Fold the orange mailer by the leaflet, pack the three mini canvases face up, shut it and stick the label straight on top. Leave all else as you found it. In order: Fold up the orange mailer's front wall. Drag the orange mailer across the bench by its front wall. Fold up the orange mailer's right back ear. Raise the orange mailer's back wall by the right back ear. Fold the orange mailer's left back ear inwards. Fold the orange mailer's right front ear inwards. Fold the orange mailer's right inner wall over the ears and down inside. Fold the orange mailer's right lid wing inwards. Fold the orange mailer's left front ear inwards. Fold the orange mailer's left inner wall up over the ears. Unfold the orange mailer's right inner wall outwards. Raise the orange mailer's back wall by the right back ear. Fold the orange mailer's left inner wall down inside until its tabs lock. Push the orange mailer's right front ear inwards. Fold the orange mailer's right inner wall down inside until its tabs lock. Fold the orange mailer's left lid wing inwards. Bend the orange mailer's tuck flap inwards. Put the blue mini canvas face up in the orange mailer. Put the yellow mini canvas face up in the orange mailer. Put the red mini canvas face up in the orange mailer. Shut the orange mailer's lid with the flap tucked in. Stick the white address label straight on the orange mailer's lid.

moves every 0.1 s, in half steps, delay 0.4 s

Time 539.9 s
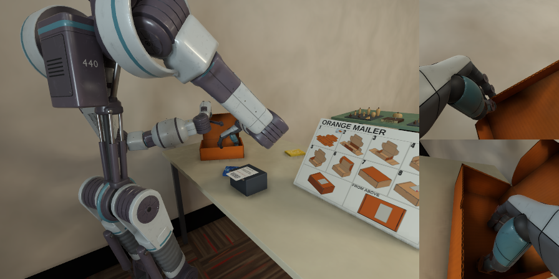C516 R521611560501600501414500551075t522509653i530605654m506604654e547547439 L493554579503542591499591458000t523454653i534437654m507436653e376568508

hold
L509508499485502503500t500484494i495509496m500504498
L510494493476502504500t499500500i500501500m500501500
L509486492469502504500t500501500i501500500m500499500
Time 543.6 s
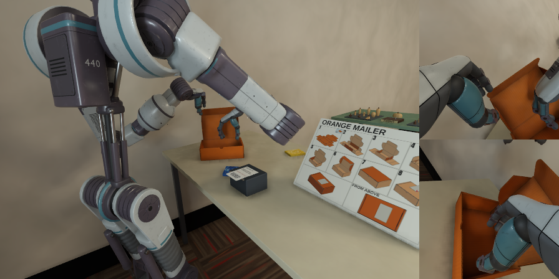C516 R523584551501600502416500554075t521511653i530605655m506606654e558542428 L485540555513585552479553418043t521474653i530411654m506410654e373569505

R584506478499560503500t500490500i500510500m500511500 L527536428480500506500t500511500i500489500m500490500
R586506485500560500500 L532542410478500507500t500511500i500489500m500489500e552524456
R587506486500560500500 L536548402478502507500t500512500i500489500m500489500e555524452
R585504487500560500500 L540552407478502507500t500512500i500489500m500489500e553522449
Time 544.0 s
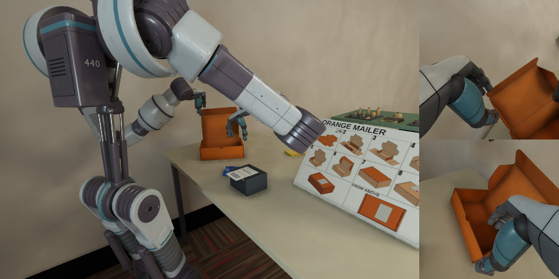C516 R534581538500600501441499581091t521502653i530614655m506614655e564542408 L485541553513586550478551417047t521475653i530408654m506408654e374570504

R584506490500560500500 L544560414477500505500t500512500i500489500m500489500e554522443
R587504493500560500500 L550562419477500505500t500511500i500489500m500489500e551518443
R586510496499560498500 L553570424478500507500t500511500i500490500m500489500e548516442
R587508501499560498500 L555570431478500507500t500508500i500492500m500492500e547512443
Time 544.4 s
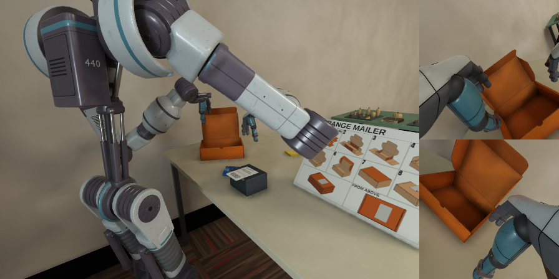C516 R552581534499600501480499598112t521492653i530624655m506624655e566542397 L491549536510592537476538411074t521489653i530395654m506395654e384574496

R585510506499560498500 L555574435477500505500m500495500e542512444
R586512511501560497500 L555578438477502505500
R584514515499560498500 L553584442477502505500
R585512516499560498500 L549586451479502504500
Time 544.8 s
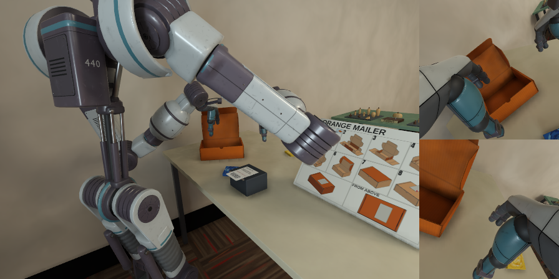C516 R570581533499600502523499597112t521492653i530624655m506624655e564544393 L501562518506597523475523406103t521504653i530380654m506381654e395578484

R586512518499560498500e482508560 L539586468485500503500e508504464
R582520516499560498500e481506565 L525580484491500501500
R579528518498560497500e478506572 L513564494
R569544517498560497500e473508575 L507548496
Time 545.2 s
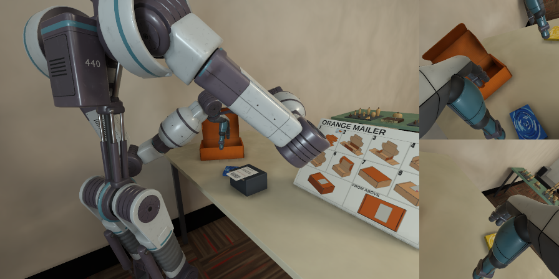C516 R588583534499600502562499578112t521492653i530624655m506624655e560548399 L513578504501600507473507404112t521508653i530376654m506376654e403581473

R552550514499556498500 L503526498
R537550512499548498500
R522546507498530497500
R513536506 L498502501
